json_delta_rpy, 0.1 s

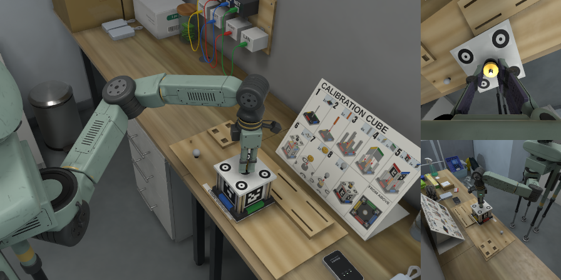R 735 -28 172, 0 0 -100, -40 -92 0, 27. Base. Camera 250 -649 985, 37 63 -68, 86 -50 1

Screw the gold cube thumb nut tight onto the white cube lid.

{"arm": {"rotation": {"roll": 0.0, "pitch": 0.0, "yaw": -3.6}, "grip": 0.14}}
